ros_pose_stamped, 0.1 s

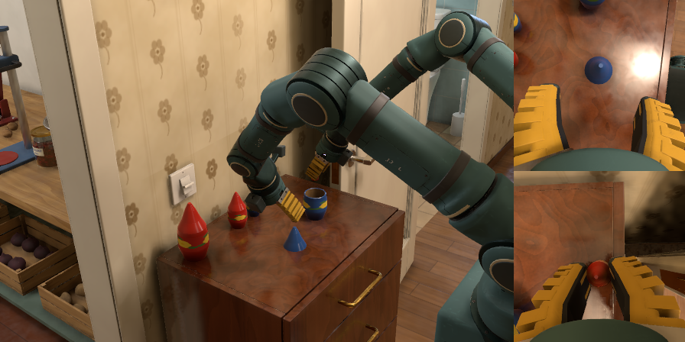R 708 -269 59, 48 6 -87, 14 -99 0, 20. L 600 48 127, 0 -50 -87, -100 0 -1, 65. Camera -91 970 800, 56 -69 -45, -79 -61 -4
right_pose: {position: {x: 0.7081, y: -0.2690, z: 0.0589}, orientation: {x: -0.966, y: -0.066, z: -0.251, w: 0.016}}
right_gripper: {position: 0.0196}
left_pose: {position: {x: 0.6001, y: 0.0483, z: 0.1273}, orientation: {x: 0.683, y: -0.684, z: 0.184, w: 0.180}}
left_gripper: {position: 0.0653}

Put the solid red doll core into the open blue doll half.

right_pose: {position: {x: 0.7006, y: -0.2562, z: 0.0997}, orientation: {x: -0.966, y: -0.064, z: -0.250, w: 0.015}}
right_gripper: {position: 0.0097}
left_gripper: {position: 0.0642}
